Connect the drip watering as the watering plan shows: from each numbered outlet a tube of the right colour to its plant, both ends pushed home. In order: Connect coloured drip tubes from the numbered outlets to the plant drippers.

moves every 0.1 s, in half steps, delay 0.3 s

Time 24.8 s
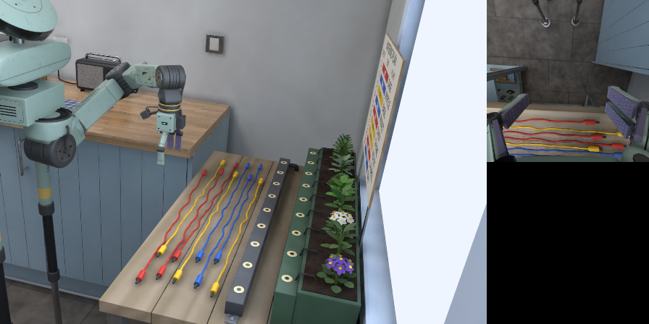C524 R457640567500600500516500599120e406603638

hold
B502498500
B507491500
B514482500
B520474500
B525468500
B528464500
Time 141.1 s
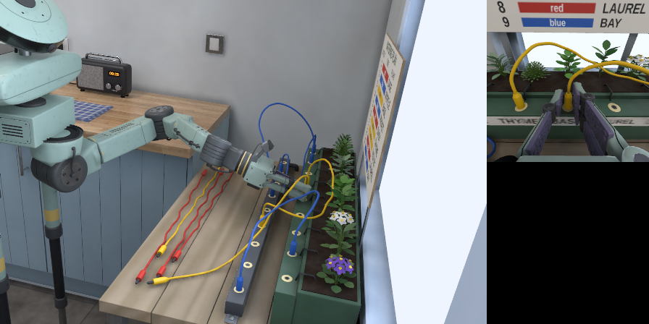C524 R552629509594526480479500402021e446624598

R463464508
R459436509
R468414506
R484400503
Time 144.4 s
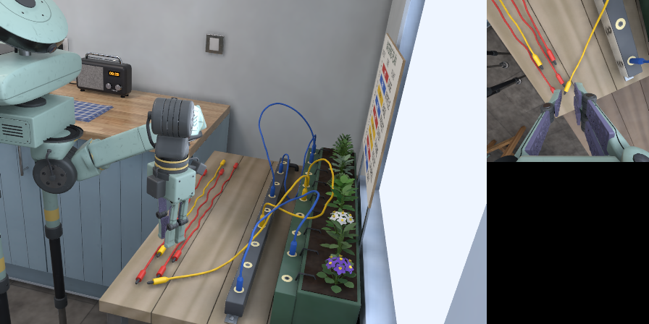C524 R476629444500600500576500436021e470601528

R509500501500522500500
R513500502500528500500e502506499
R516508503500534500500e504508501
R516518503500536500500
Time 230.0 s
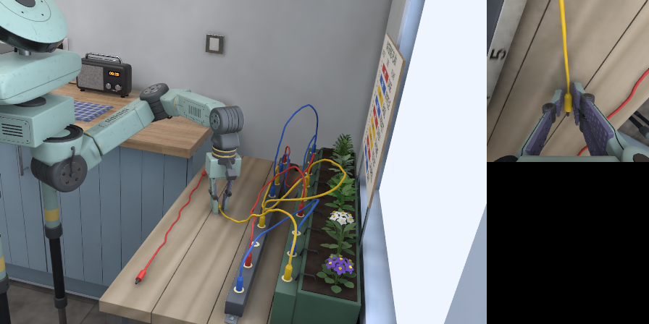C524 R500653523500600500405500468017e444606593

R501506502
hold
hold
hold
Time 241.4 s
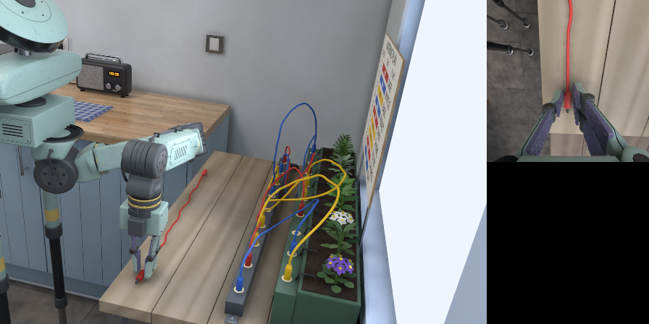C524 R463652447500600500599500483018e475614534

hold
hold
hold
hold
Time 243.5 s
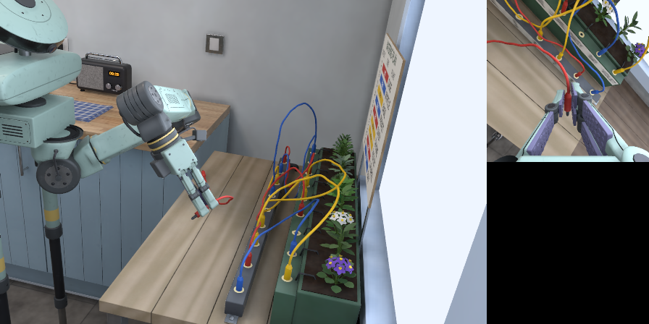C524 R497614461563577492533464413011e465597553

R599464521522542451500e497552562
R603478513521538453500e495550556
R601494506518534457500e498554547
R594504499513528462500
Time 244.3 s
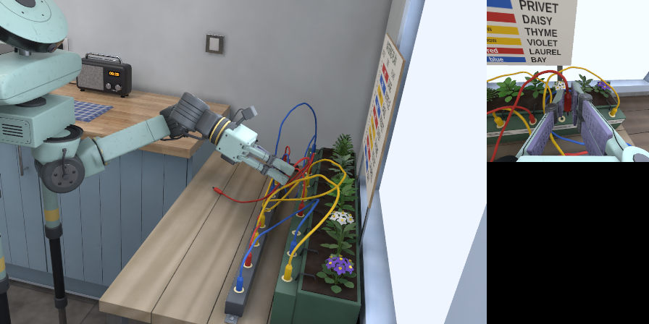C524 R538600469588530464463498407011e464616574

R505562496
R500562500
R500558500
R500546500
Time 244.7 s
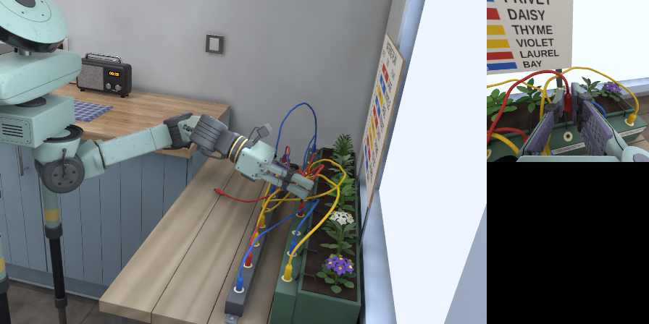C524 R544610467588526461459501409011e466623574

R500536500
R500520500
hold
hold
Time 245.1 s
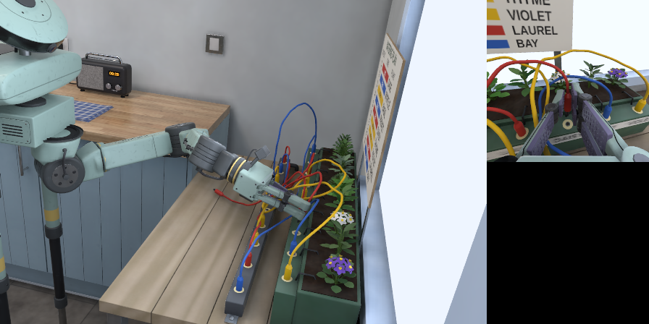C524 R544621467588526461459500409011e466630575

hold
hold
hold
hold
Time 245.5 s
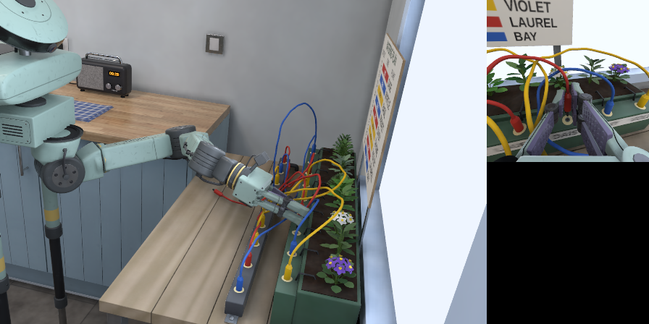C524 R544623467588526461459500409011e466630575

hold
hold
hold
hold
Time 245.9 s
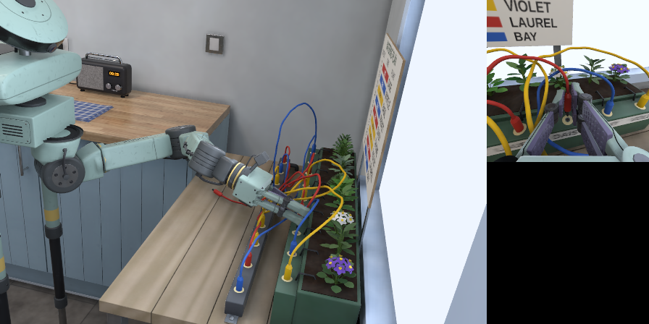C524 R545623467588526461459500409011e466630575

hold
hold
R500502500
R500508500
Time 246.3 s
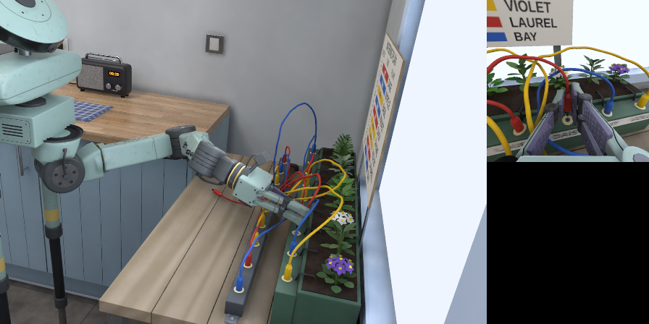C524 R545623467588526461459500409011e466630575

R500516500
R500518500
R500514500
R496514501
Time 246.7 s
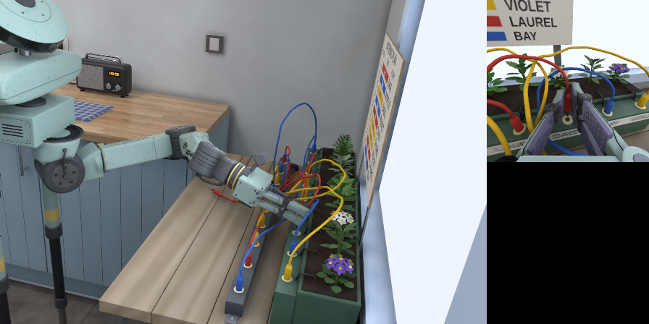C524 R545624467588526461459500409011e466631576

R492514502
R491516505
R491520505
R495522504501500502500
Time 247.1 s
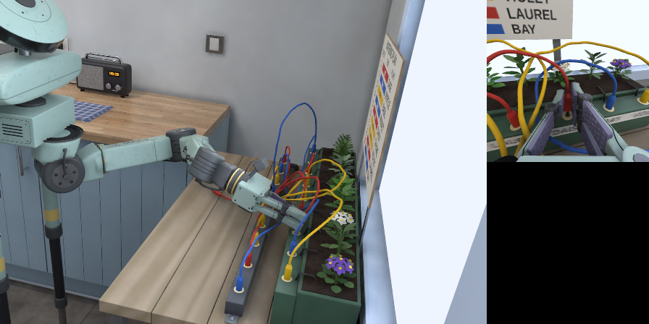C524 R544626467589525461459500409011e466634576

R496522501500500500500
R498526501501500502500
R498526501501500502500
R500524500
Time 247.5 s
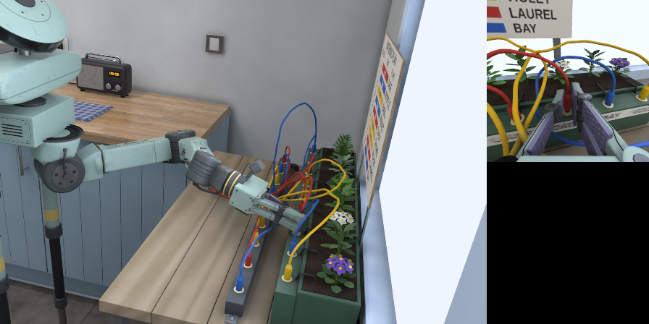C524 R543628468589522460459500409011e466636577

R500520500
hold
hold
R500512500
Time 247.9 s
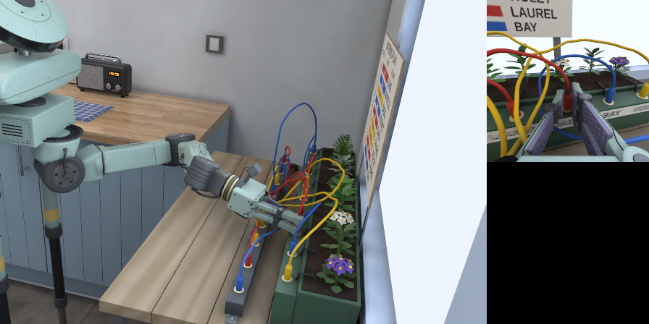C524 R543629468589520460459500409011e466638578

R500504500
R500502500
hold
hold
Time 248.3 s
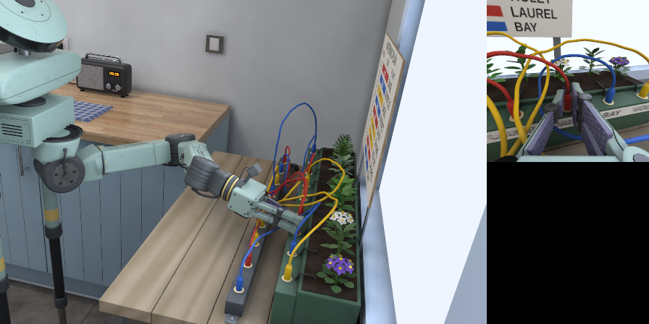C524 R543629468589521460459500409011e466637578

R500502500501500502510
hold
hold
hold
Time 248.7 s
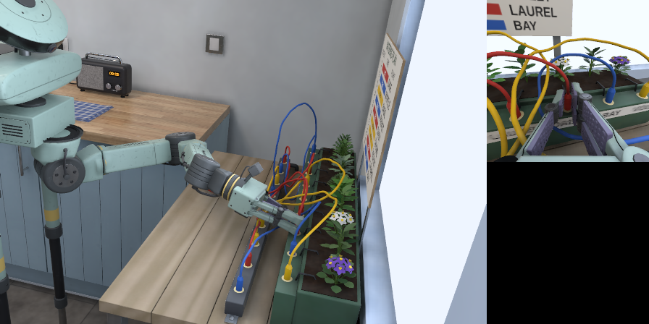C524 R543629468589522460459500409012e466637578

R490494503
R476486510
R466464517
R462438519
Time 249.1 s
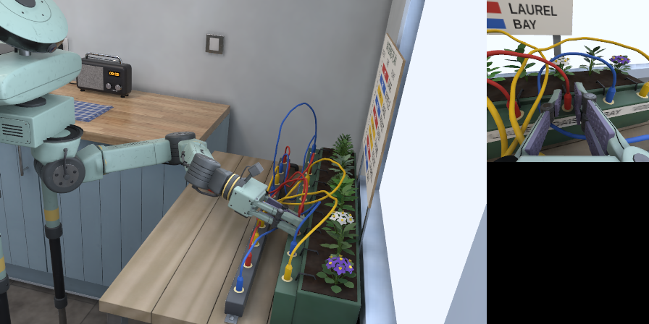C524 R542629468589523460459500409021e465636578

R470416512
R487404506
R498406507490510482500
R494418514474526452500
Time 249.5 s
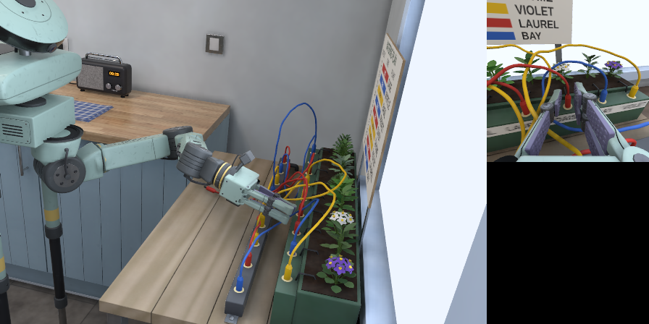C524 R535619471589523460459500409021e463629581

R486440530463540438500
R479468538465546444500
R470488545468550460500
R465496553469558481500
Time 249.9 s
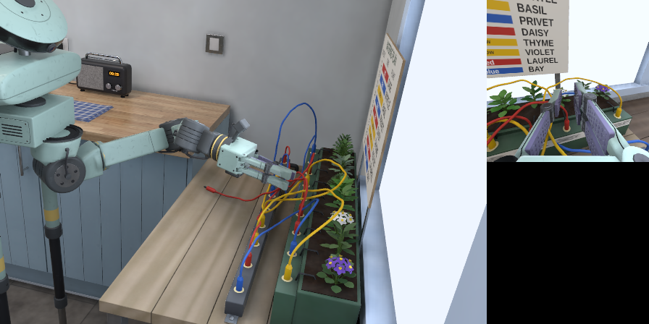C524 R533600474585498448448499415021e458640588

R459496563470562505500
R456498573473566526500
R456500573484562537500e409346565
R457502575503554541500e415326536
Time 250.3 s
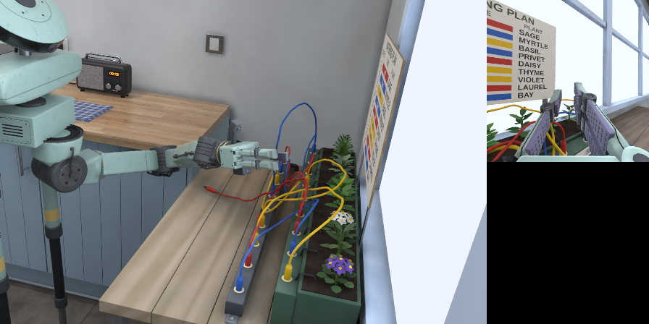C524 R527597484557467425419495441021e444652601

R455506575520550544500e417322510
R451512577536546547500e435350487
R449524582549548554500e461390477
R447540582556550558500e501446477
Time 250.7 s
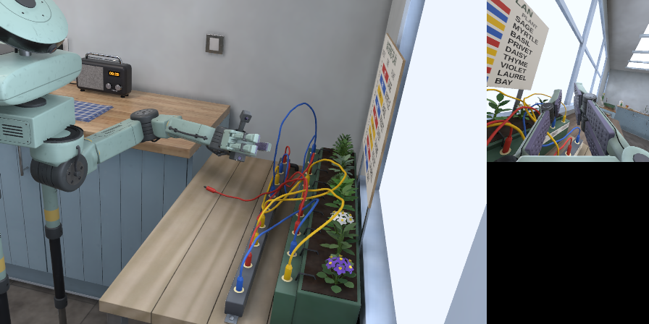C524 R518597500530473409407468479021e426618610

R449552582561546560500e533486479
R451566583570542555500e551504477
R454576580577536544500e559510475
R461582575583526530500e551506475
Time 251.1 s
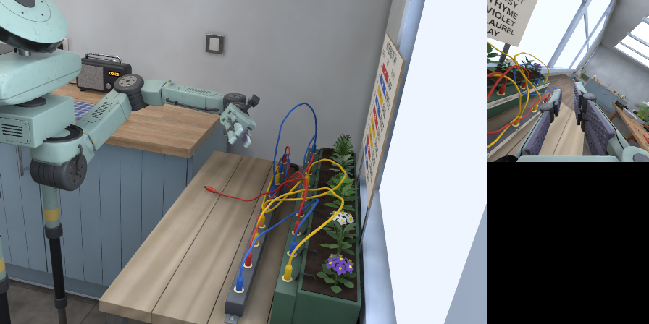C524 R506602517499513401421439493021e423604606

R468584571586518514500e533492477
R475586565588512499500e506468479
R483582558586504487500e489464487
R489578552584496479500e482476497
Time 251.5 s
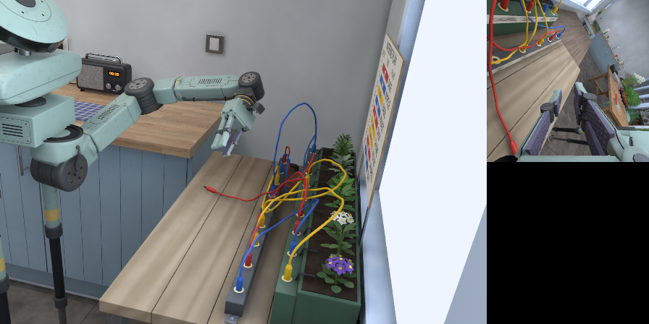C524 R497618533470559425437429469021e432605601

R496568541576486474500e475480502
R502558527566474464500e475496512
R504546513549470463500e476506516
R504536505526480475500e487506511
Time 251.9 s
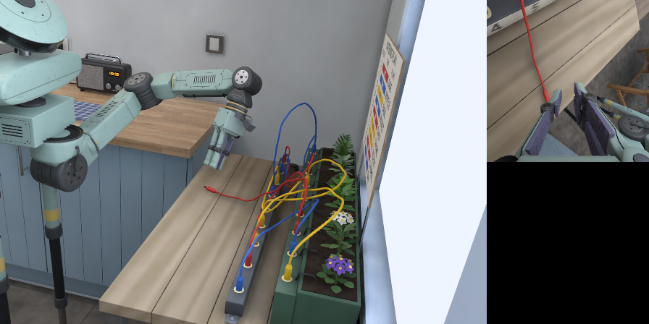C524 R494634545478594473432465436021e429599600

R501528502
R500514500
hold
hold
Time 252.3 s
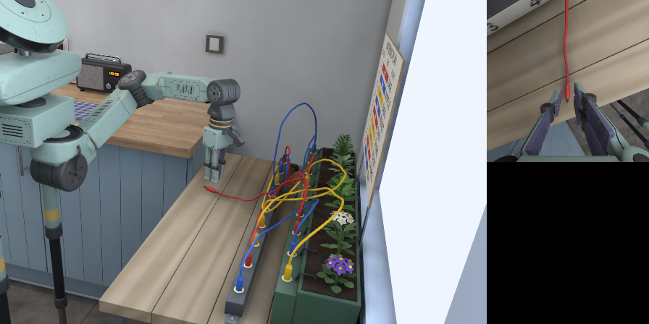C524 R495644547500600501441501419021e425600603

R500506500500500500497
R500514500
R500522500
R500526500498502501500
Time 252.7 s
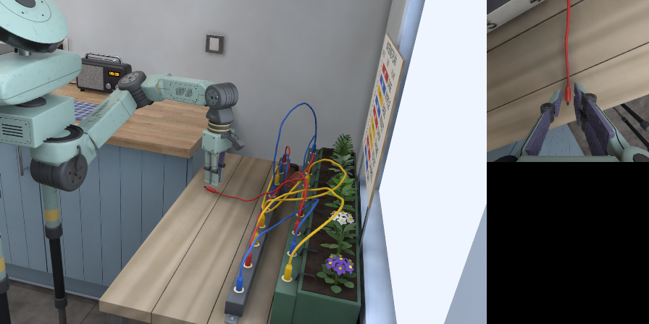C524 R495645547500600500441501419021e425601603

R498526501
R498526501
R500522500
R500516500500500500482
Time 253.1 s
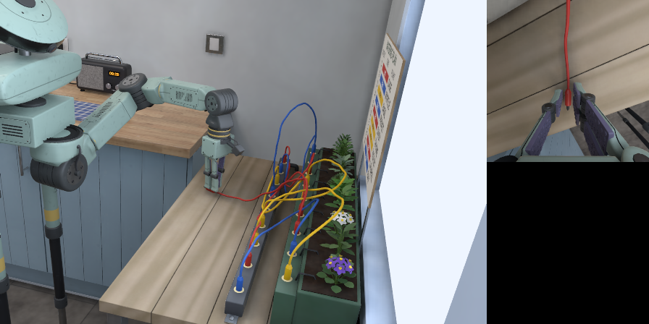C524 R495650547500600500440500420018e425603604

R500508500
hold
hold
hold
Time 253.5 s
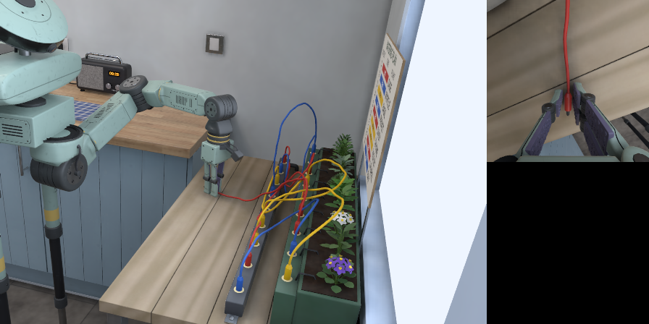C524 R494653547500600500440500420016e426604605

hold
hold
hold
R500502500
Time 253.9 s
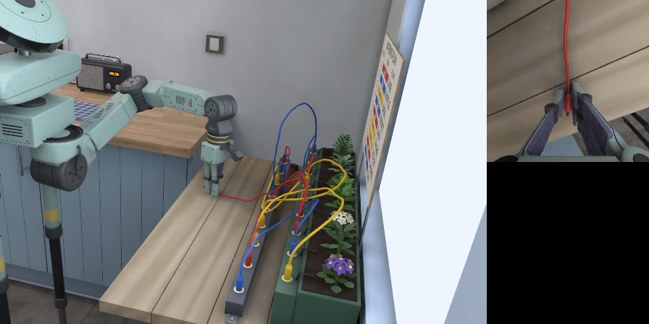C524 R494653547500600500440500420011e426605605

R500488500
R502466499501498497500
R513442487500492481500e496498501
R525428473498486461500e486502509
R536422461494480443500e485514513
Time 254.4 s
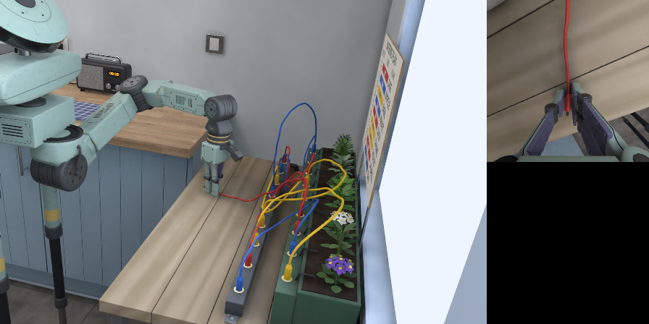C524 R495652547500600500440500420011e425603604

R544420452490476430500e484516516
R552430446482476426500e482514514
R558440437477480423500e483512514
R557464435472486427500e495530516
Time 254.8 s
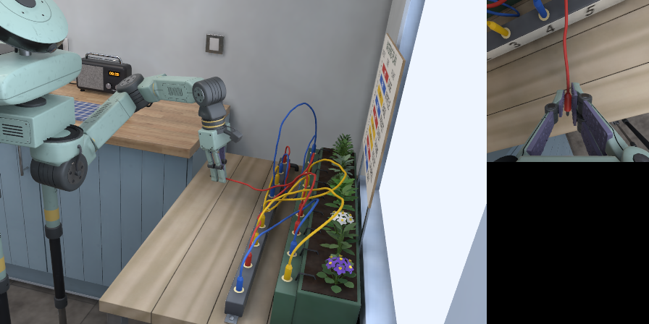C524 R500636541532595499453515413011e423605606

R553482437468492433500
R554496439464498440500
R553504443465502450500
R557516450470502459500
